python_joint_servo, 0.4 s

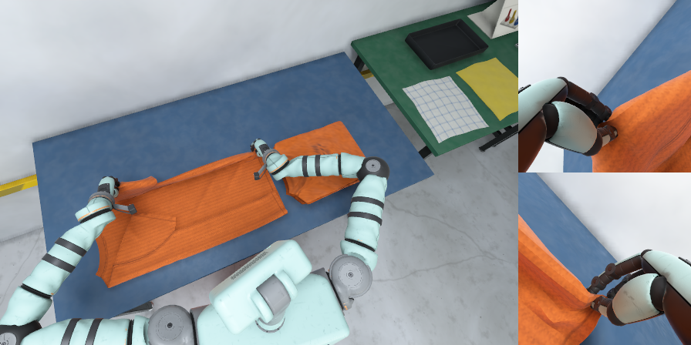R joints 101 62 -97 109 43 -61 112, 635 -138 864, 34 5 -94, 93 13 34, 0, tips 14 40 102, 25 45 104, 2 48 104. L joints 84 102 -69 120 75 -57 75, 562 362 954, 22 3 -97, -97 -4 -22, 0, tips 12 -39 101, 18 -49 105, 4 -48 103. Torso joints 152. Base. Camera 148 52 1821, 37 -17 -91, -28 -96 6
right.servo_j([1.763, 1.082, -1.688, 1.903, 0.750, -1.071, 1.953])
right.gripper.move(0.000)
right.move_thumb(0.014, 0.040, 0.102)
right.move_index(0.025, 0.045, 0.104)
right.move_middle(0.002, 0.048, 0.104)
left.servo_j([1.467, 1.776, -1.204, 2.089, 1.302, -1.000, 1.306])
left.gripper.move(0.000)
left.move_thumb(0.012, -0.039, 0.101)
left.move_index(0.018, -0.049, 0.105)
left.move_middle(0.004, -0.048, 0.103)
torso.move(0.152)
base.move(0.000, 0.000, 0.000)

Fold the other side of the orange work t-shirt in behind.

right.servo_j([1.690, 1.099, -1.663, 1.976, 0.610, -1.150, 2.062])
right.move_thumb(0.016, 0.060, 0.090)
right.move_index(0.017, 0.032, 0.097)
right.move_middle(0.004, 0.040, 0.100)
left.servo_j([1.361, 1.899, -1.222, 2.298, 1.044, -0.929, 1.522])
left.move_thumb(0.016, -0.058, 0.091)
left.move_index(0.017, -0.032, 0.097)
left.move_middle(0.004, -0.043, 0.101)
